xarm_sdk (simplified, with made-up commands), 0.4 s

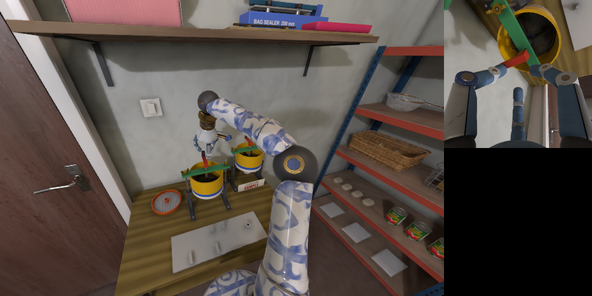R 593 9 1243, 29 2 -96, -44 89 -12, 41, tips 0 -29 147, 24 14 147, -25 15 147. Base. Camera 25 122 1621, 80 -27 -53, -32 -95 0
arm.set_servo_cartesian([592.9, 8.6, 1242.7, -173.1, 15.8, -151.9])
arm.set_gripper_position(247)
arm.move_thumb(0.0, -28.7, 146.8)
arm.move_index(24.4, 14.4, 146.9)
arm.move_middle(-25.1, 14.7, 146.8)
base.move(0.0, 0.0, 0.0)

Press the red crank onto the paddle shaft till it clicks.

arm.set_servo_cartesian([549.6, 7.8, 1263.8, -153.1, 43.1, -142.0])
arm.set_gripper_position(246)
arm.move_thumb(0.0, -28.6, 146.9)
arm.move_index(24.3, 14.5, 146.9)
arm.move_middle(-25.0, 14.6, 146.8)
base.move(-0.1, 0.0, 0.0)
